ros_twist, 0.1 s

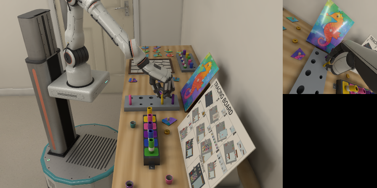R 605 -126 87, 5 1 -100, 99 16 5, 10, tips 21 51 176, 33 82 178, 8 83 178, -14 57 94, -30 55 84. Base. Camera 833 -1225 766, -25 82 -52, 96 28 -2

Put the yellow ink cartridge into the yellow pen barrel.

twist: {linear: {x: 0.000, y: 0.000, z: 0.000}, angular: {x: 0.00, y: 0.00, z: 0.00}}
gripper: {position: 0.002}
thumb: {thumb_x: 0.000, thumb_y: 0.009, thumb_z: 0.000}
index: {index_x: 0.000, index_y: -0.017, index_z: 0.000}
middle: {middle_x: 0.000, middle_y: -0.010, middle_z: 0.000}
ring: {ring_x: 0.000, ring_y: 0.000, ring_z: 0.000}
little: {little_x: 0.000, little_y: 0.000, little_z: 0.000}
cmd_vel: {linear: {x: 0.000, y: 0.000}, angular: {z: 0.00}}
